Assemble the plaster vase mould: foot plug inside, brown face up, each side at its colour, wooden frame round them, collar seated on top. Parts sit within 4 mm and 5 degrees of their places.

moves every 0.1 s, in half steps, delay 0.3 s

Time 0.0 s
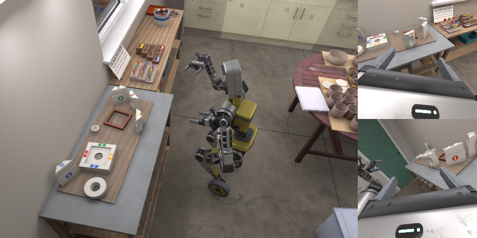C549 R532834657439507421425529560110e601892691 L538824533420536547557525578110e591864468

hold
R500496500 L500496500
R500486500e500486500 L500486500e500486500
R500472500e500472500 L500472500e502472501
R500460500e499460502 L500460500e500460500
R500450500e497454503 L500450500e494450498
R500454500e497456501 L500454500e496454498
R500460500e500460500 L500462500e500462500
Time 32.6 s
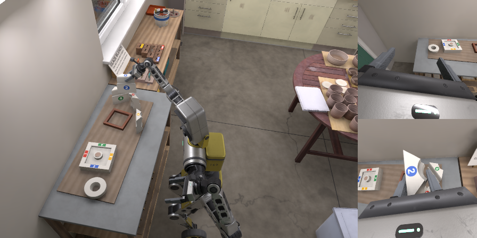C549 R415821616423564495494500600044e503835592 L500791387407537503513525596110e577830355

hold
R497500486
R492502468
R485506444
R481510422
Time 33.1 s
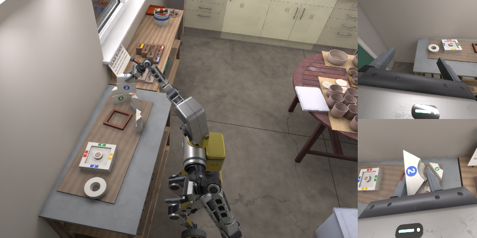C549 R415821616423564495495500600044e503835592 L500791387407537503513525596110e577831355

R476512407e483532480
R473516400500502500500
R473518395500504500500
R473518395497504501500
R473516395497504501500e466522466
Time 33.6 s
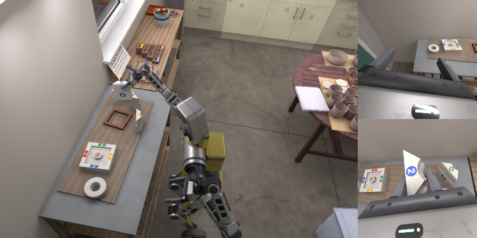C549 R410824597423564496495500600044e501841589 L500791387407537503513525596110e577831355

R472516397e461522460
R472518397500502500500
R474518398500504500500
R474518396499504502500
R473516395
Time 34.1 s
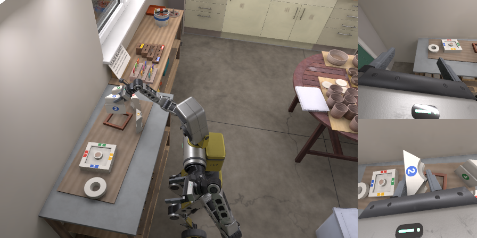C549 R402830568423564499499501600044e492848580 L500791387407537503513525596110e577830355

R473516395497502501500
R474514396498504499500e462490456
R474514396500504500500e464474467
R474514396499504502500e465466470
R474516396498504499500e464464463
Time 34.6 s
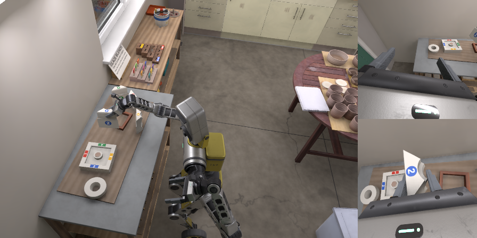C549 R394835539423564501503501600044e481851567 L500791387407537503513525596110e577830355

R474516398500504500500e461462453
R474518396500504500500e463458450
R474518396e464450446
R475520399498502499500e468450441
R475528400e471452434
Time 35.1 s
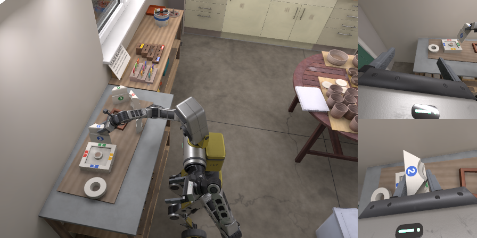C549 R386840510423564505507501600044e470842556 L500791387407537503513525596110e577831355

R476536412e480468435
R481540431e487486443
R488540460e494494467
R495532487499500502500e498500490
R499516502
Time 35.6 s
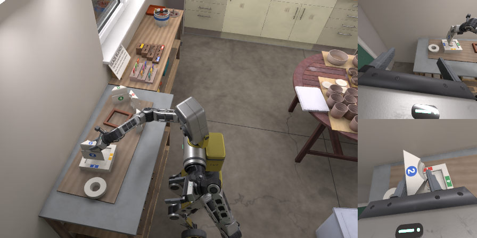C549 R378848484424564506509501600044e462830539 L500791387407537503513525596110e577830355

hold
hold
hold
R501506507500502500500
R502514516501502498500
R504518521
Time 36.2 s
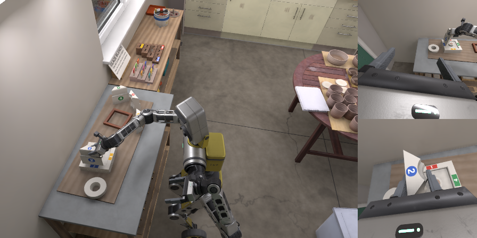C549 R377854480423564506509501600044e461830535 L500791387407537503513525596110e577830355

R505516519
R503514512
R500512504
R499514502
R500516500
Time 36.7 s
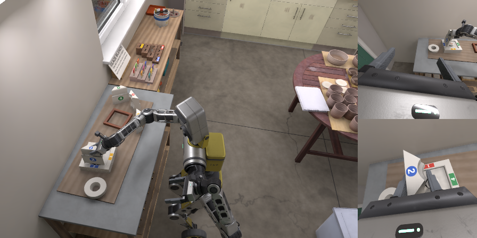C549 R378858484424564507510501600044e462832538 L500791387407537503513525596110e577831355

R500516500
R502514501
R503508499
hold
R500504500501500498500
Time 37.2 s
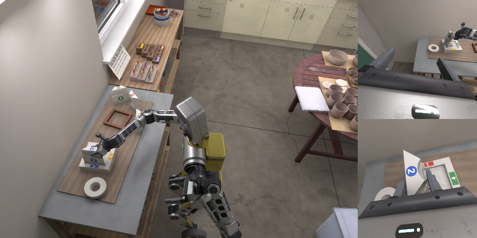C549 R378862485424564507510501600044e463834539 L500791387407537503513525596110e577831355

hold
hold
R500504500500500500515
hold
hold
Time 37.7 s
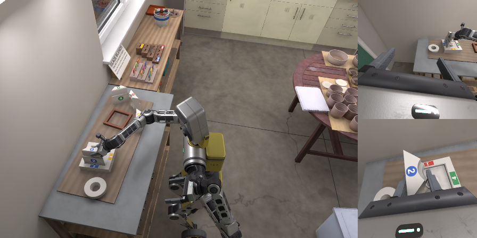C549 R378863485424564507509500600044e463834539 L500791387407536503513525596110e577831355

hold
R502498501
R504488500
R512476498500502500500
R526456494501506498500
R541442491501512498500
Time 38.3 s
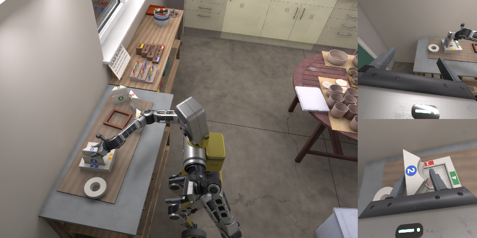C549 R378863485424564507509500600059e463834539 L500791387407536503513525596110e577831355

R554436495501522498500e494462493
R566438504499530497509e492436494
R571448528499534497500e495424511
R570462551499538497500e503430523
R562478569499538497500e509434534
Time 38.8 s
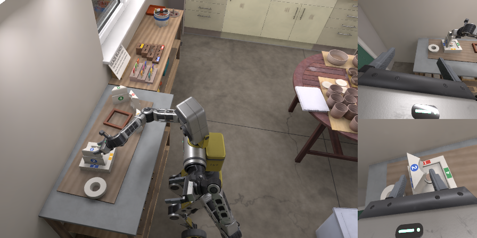C549 R387851484425565514519500598059e462828538 L500791387407537503513525596110e577830355

R555492580500536496500e514442543
R550500586500536496500e519442543
R546506591499538497500e523446544
R544508592499538497500e525450543
R542512591499538497500e528450538
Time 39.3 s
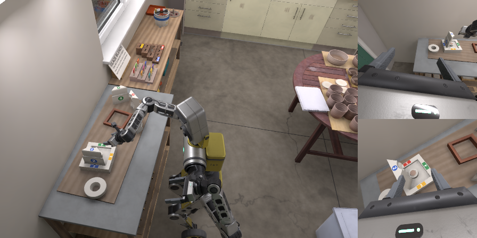C549 R405842497435566537550501587068e463810546 L500791387407536503513525596110e577831355

R541514589499538497500e530454537
R542514587497536497500e532456533
R542516587497536497500e534460534
R542516587499536497500e529482538
R543518583498536499500e525504543
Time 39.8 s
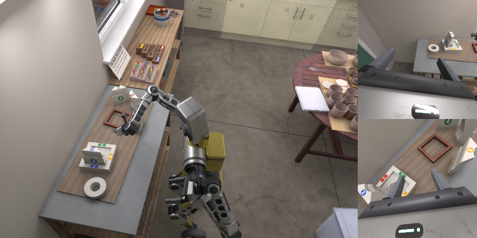C549 R417844522453568557577501564068e471796557 L500791387407536503513525596110e577831355

R546522582498536499500
R551524580499536497500
R553528576499534497500
R550532567498528499500
R547536554498518499500
